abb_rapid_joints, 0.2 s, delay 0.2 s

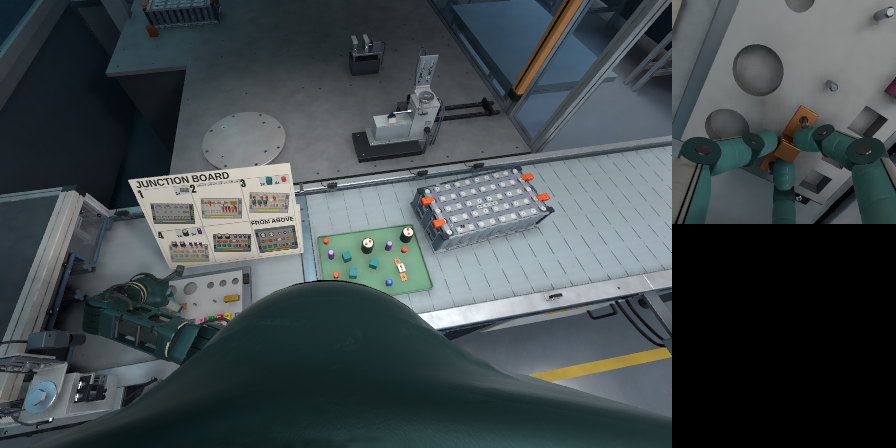R joints -68 31 58 -37 -71 -111, 321 440 52, 0 0 -100, -99 -11 0, 18, tips 0 -15 151, 16 9 152, -15 9 152. Torso joints 816. Base. Camera 96 -5 843, 50 -4 -87, -8 -100 0
MoveAbsJ [-68.3,30.6,57.9,-36.7,-71.2,-111.3], vmax, fine, tool0;
g_MoveTo 17.5;
Set_thumb [0.0,-15.5,151.0];
Set_index [15.7,9.0,151.8];
Set_middle [-15.3,8.8,151.8];
Set_torso [815.6];
Set_base [0.0,0.0,0.0];

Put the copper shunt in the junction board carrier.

MoveAbsJ [-67.8,29.1,64.7,-36.1,-76.2,-113.7], vmax, fine, tool0;
g_MoveTo 35.0;
Set_thumb [0.0,-24.3,152.0];
Set_index [22.3,13.1,151.8];
Set_middle [-23.3,12.9,151.8];
